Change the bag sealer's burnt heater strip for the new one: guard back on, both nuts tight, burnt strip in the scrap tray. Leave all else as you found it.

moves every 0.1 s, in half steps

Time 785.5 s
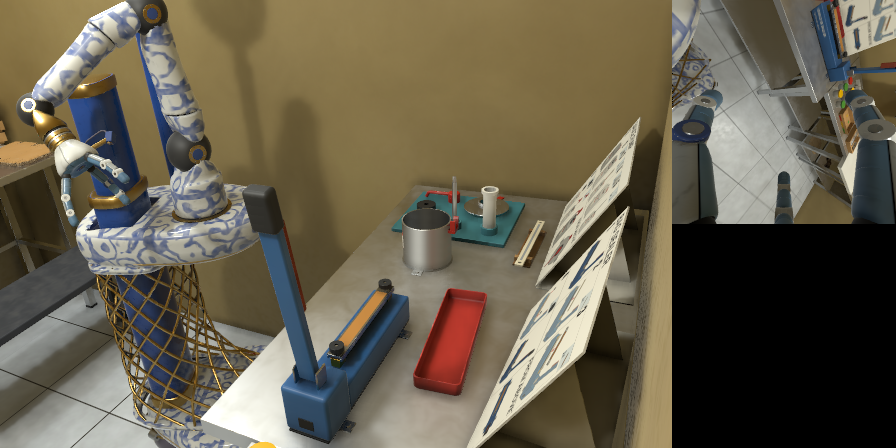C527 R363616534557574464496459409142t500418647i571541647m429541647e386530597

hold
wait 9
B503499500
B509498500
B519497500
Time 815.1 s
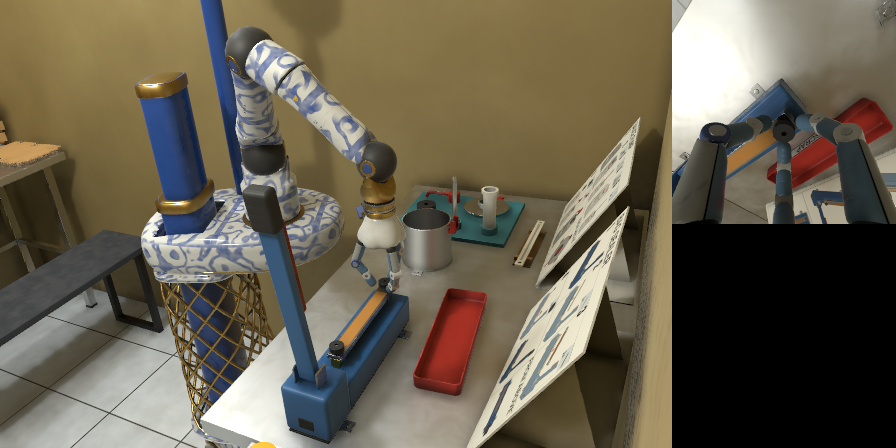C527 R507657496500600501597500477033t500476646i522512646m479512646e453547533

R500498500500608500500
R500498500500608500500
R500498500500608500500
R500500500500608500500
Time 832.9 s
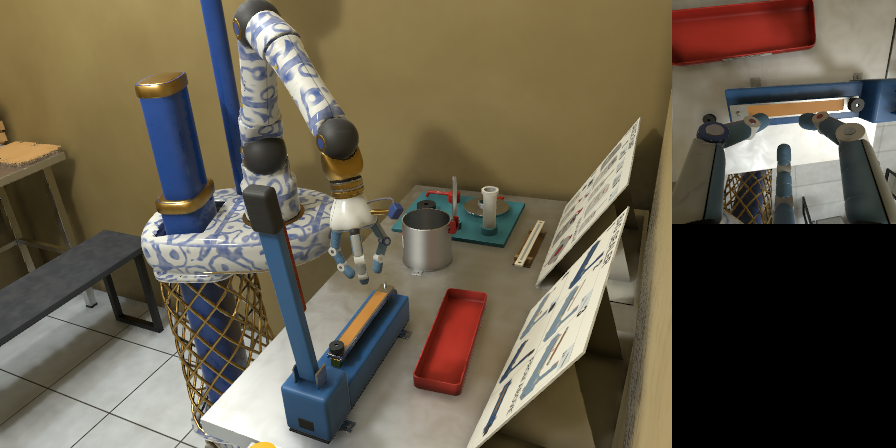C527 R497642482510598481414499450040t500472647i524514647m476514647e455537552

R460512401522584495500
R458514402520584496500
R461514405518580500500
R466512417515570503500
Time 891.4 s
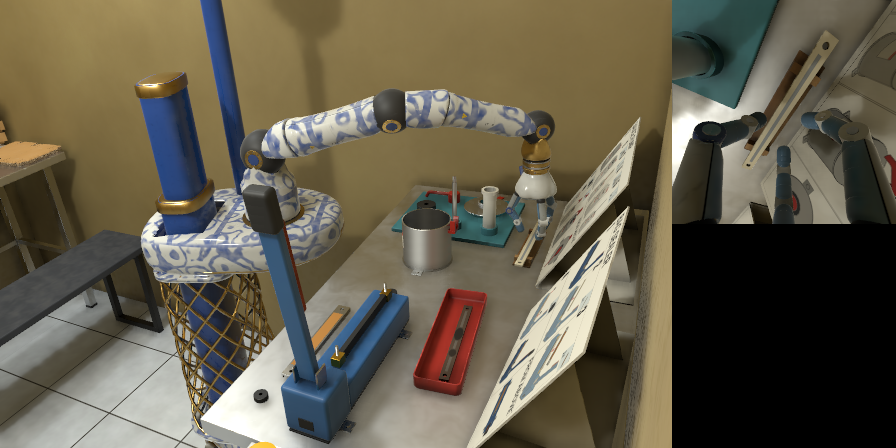C527 R601670559502600498588497452046t500469647i527515647m473515647e520589560

R493542482
R498532494499500498500
R499516498
R500504500
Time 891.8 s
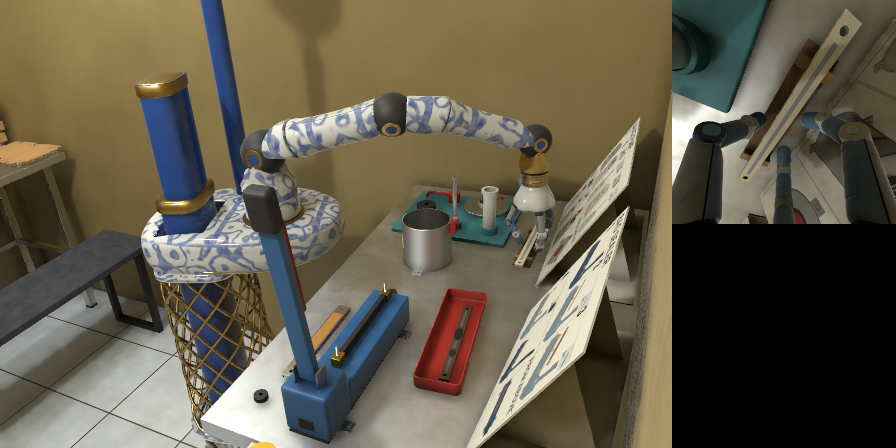C527 R600677557503600498587496452046t500469647i527515647m473515647e520591558

hold
Rt500503500i497498500m503499500
Rt500509500i493496500m508496500
Rt500512500i490494500m511494500
Rt500512500i489494500m511494500
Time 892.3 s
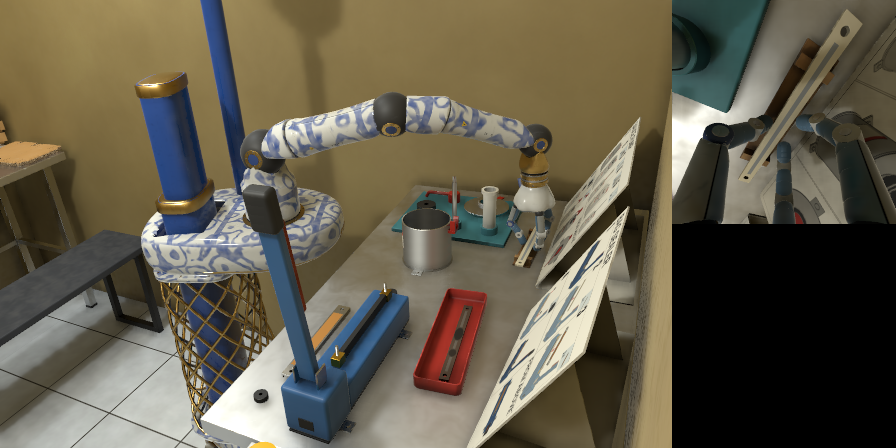C527 R600677557503600498587496452032t500476647i521512647m479512647e520591558

Rt500507500i494497500m506497500
Rt500503498i496497497m504497497
Rt500505496i495495495m506495495
hold
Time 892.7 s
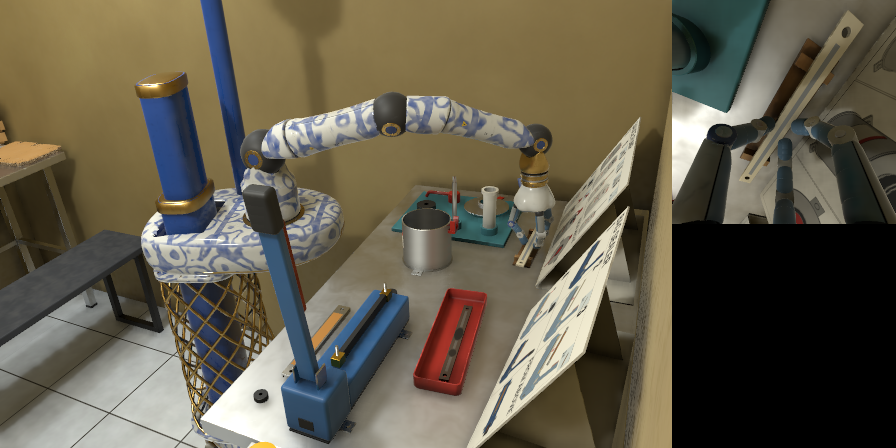C527 R600677557503600498587496452019t500480646i514509644m487509645e520591558

Rt500508498i494495498m506495498
Rt500508498
hold
R500500500
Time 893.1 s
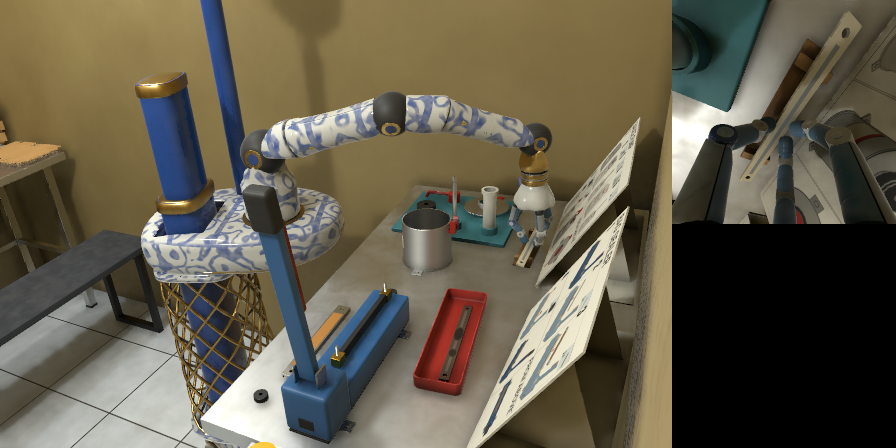C527 R600676557504600498587496452015t500481647i511509645m489509645e520590558

hold
hold
hold
R500500500
hold
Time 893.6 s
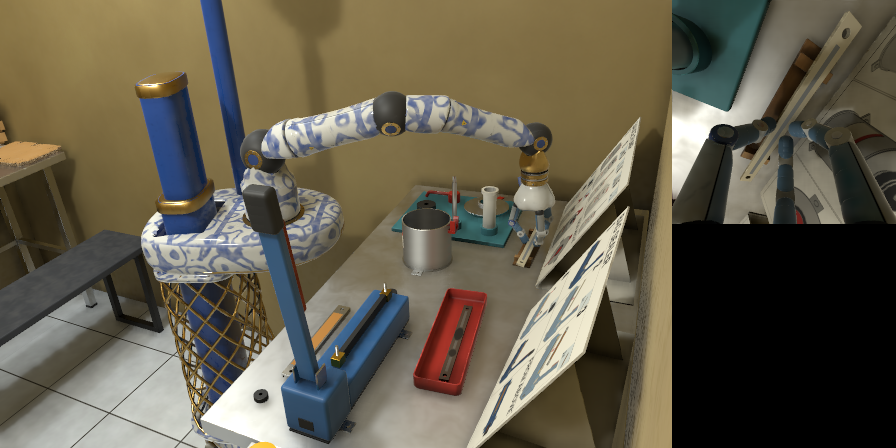C527 R600676557504600498587496452015t500481647i511509645m490509645e520590558

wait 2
Rm502496498
Rt500505498i500497499m500497499
Rt500500499i505500500m495500500
Rt500494500i510503502m489503502
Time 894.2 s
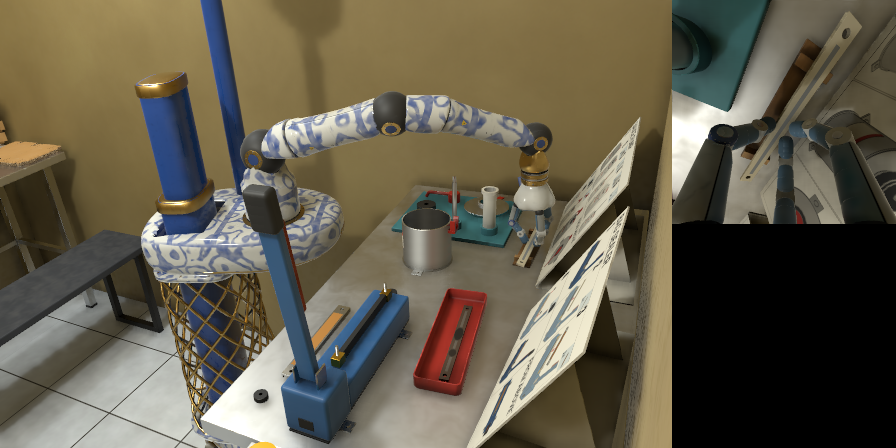C527 R600676557503600498587496452017t500480646i512509645m488509645e520590558

Rt500493500i512504502m488504502
Rt500493500i511504502m489504502
Rt500497500i505502501m495502501
Rm499501500
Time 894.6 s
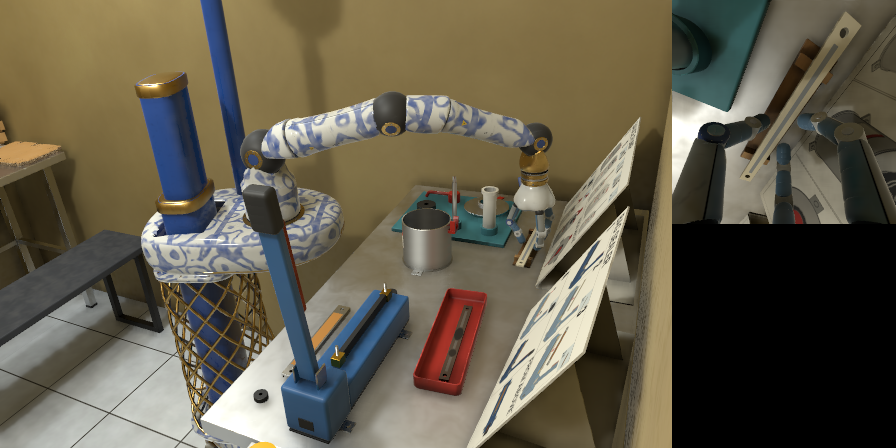C527 R600676557503600498587496452037t500473646i523513647m477513647e520590558

Rt500501500
R500502500i499500500
R500508500
R500508500t500505500i494497500m505497500
Rt500511500i490494500m510494500
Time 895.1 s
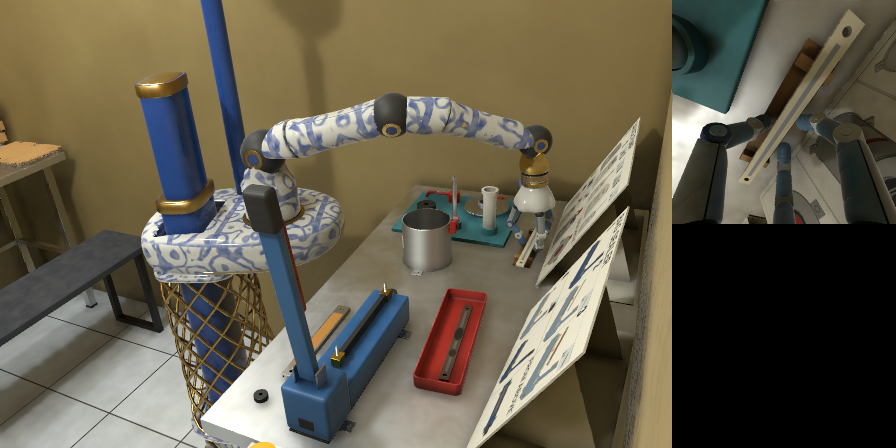C527 R600677557503600498587496452031t500477646i520512647m479512647e520591558

Rt500512500i490494500m510494500
Rt500502499i497498498m503498498
Rt500503497i495496496m504496496
Rt500504496i495495495m504496496
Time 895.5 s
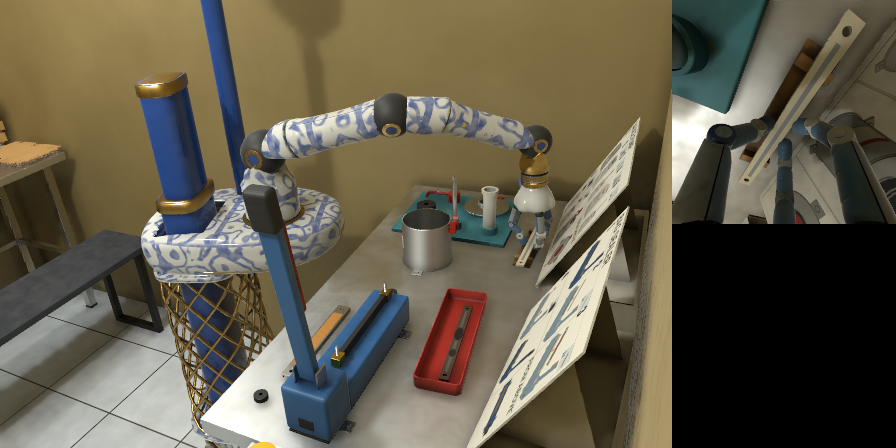C527 R600677557503600498587496452021t500479647i514510646m485510645e520591558

Rt500508497i493494497m507495497
hold
Rm504495498
hold
